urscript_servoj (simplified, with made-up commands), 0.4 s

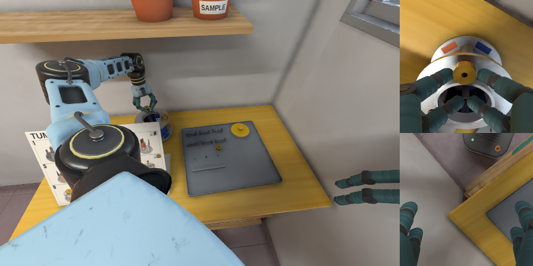R joints -46 147 64 110 -56 80 138, 402 -98 1161, 0 0 -100, -29 96 0, 112, tips 19 -66 131, 19 66 131, -19 66 131, -19 -66 131. L joints 76 95 -96 61 -74 79 -46, 291 675 950, -4 -13 -99, 99 -17 -2, 27, tips 19 20 131, 19 -23 131, -19 -10 128, -19 9 127. Torso joints 770. Base. Head 49 50. Camera 103 61 1466, 42 49 -77, 76 -65 0
right: servoj([-0.7992, 2.5600, 1.1191, 1.9261, -0.9702, 1.3971, 2.4146])
right: rq_move(0)
right: set_thumb([0.019, -0.066, 0.131])
right: set_index([0.019, 0.066, 0.131])
right: set_middle([-0.019, 0.066, 0.131])
right: set_ring([-0.019, -0.066, 0.131])
left: servoj([1.3278, 1.6525, -1.6795, 1.0709, -1.2953, 1.3791, -0.7971])
left: rq_move(194)
left: set_thumb([0.019, 0.020, 0.131])
left: set_index([0.019, -0.023, 0.131])
left: set_middle([-0.019, -0.010, 0.128])
left: set_ring([-0.019, 0.009, 0.127])
set_torso([0.770])
set_base([0.000, 0.000, 0.0000])
set_head([0.8628, 0.8708])

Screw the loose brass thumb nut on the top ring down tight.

left: servoj([1.3419, 1.6699, -1.6452, 1.0869, -1.3223, 1.4193, -0.7875])
left: rq_move(199)
left: set_thumb([0.019, 0.019, 0.131])
left: set_index([0.019, -0.021, 0.131])
left: set_middle([-0.019, -0.014, 0.129])
left: set_ring([-0.019, 0.015, 0.128])
set_base([0.000, 0.000, 0.0002])
set_head([0.8604, 0.8703])
